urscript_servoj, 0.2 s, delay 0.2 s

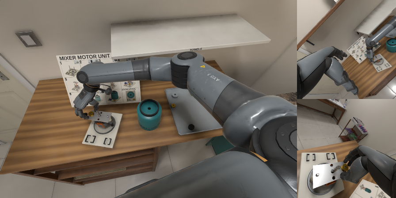R joints 73 21 -78 74 106 -54 -54, 527 126 1027, 0 0 -100, -32 95 -1, 32, tips 16 22 123, 26 71 124, 6 70 124, -13 41 60. L joints 16 89 43 124 110 -104 25, 389 327 1487, 0 1 -100, -94 34 0, 96, tips 17 13 122, 29 -106 123, 6 -107 125, -18 -107 121. Torso joints 843. Base. Head -20 54. Camera 119 -26 1589, 56 -20 -80, -34 -94 0
servoj([1.2666, 0.3700, -1.3538, 1.2846, 1.8571, -0.9507, -0.9481]) # right
rq_move(171) # right
set_thumb([0.016, 0.022, 0.123]) # right
set_index([0.026, 0.071, 0.124]) # right
set_middle([0.006, 0.070, 0.124]) # right
set_ring([-0.013, 0.041, 0.060]) # right
servoj([0.2779, 1.5447, 0.7540, 2.1674, 1.9146, -1.8073, 0.4396]) # left
rq_move(0) # left
set_thumb([0.017, 0.013, 0.122]) # left
set_index([0.029, -0.106, 0.123]) # left
set_middle([0.006, -0.107, 0.125]) # left
set_ring([-0.018, -0.107, 0.121]) # left
set_torso([0.843])
set_base([0.000, 0.000, 0.0000])
set_head([-0.3433, 0.9347])

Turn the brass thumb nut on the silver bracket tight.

servoj([1.3177, 0.0735, -1.2300, 0.7822, 1.9401, -1.4149, -1.6194]) # right
rq_move(212) # right
set_thumb([0.017, 0.030, 0.123]) # right
set_index([0.025, 0.066, 0.124]) # right
set_middle([0.006, 0.063, 0.125]) # right
set_ring([-0.013, 0.041, 0.066]) # right
servoj([0.2793, 1.5465, 0.7554, 2.1706, 1.9173, -1.8074, 0.4441]) # left
set_base([0.000, 0.000, -0.0006])
